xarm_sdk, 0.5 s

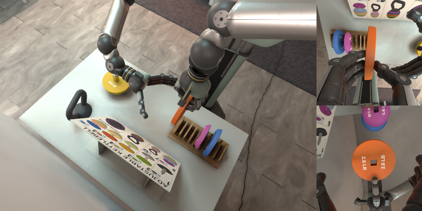R 432 -185 261, 19 97 -12, -98 19 0, 126, tips 0 -96 131, 23 93 134, 0 95 133, -23 93 134. L 436 -93 338, 0 1 -100, -19 -98 -1, 12, tips 0 15 144, 23 -14 147, 0 -14 146, -23 -14 146. Base. Camera 761 -92 899, -42 -13 -90, -41 91 6
right.set_servo_cartesian([431.5, -185.1, 260.5, 178.9, 83.0, -102.1])
right.set_gripper_position(850)
right.move_thumb(0.0, -95.9, 130.6)
right.move_index(23.0, 93.4, 133.8)
right.move_middle(0.0, 94.7, 133.2)
right.move_ring(-23.0, 93.3, 133.9)
left.set_servo_cartesian([435.8, -92.9, 338.4, -179.4, 0.1, -10.8])
left.set_gripper_position(79)
left.move_thumb(0.0, 15.2, 144.0)
left.move_index(23.0, -14.0, 146.7)
left.move_middle(0.0, -14.1, 146.3)
left.move_ring(-23.0, -14.2, 146.2)
base.move(0.0, 0.0, 0.0)

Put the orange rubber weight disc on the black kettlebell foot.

right.set_servo_cartesian([438.6, -164.7, 269.4, 182.8, 89.2, -98.2])
right.move_thumb(0.0, -96.2, 131.1)
right.move_index(23.0, 94.7, 132.7)
right.move_middle(0.0, 94.8, 133.1)
right.move_ring(-23.0, 94.4, 133.2)
left.set_servo_cartesian([450.1, -107.3, 342.0, -179.3, 0.2, -11.3])
left.set_gripper_position(0)
left.move_thumb(0.0, -16.2, 125.2)
left.move_index(23.0, 4.5, 137.8)
left.move_middle(0.0, 3.5, 138.7)
left.move_ring(-23.0, 3.4, 138.2)
base.move(0.1, -0.1, 0.0)
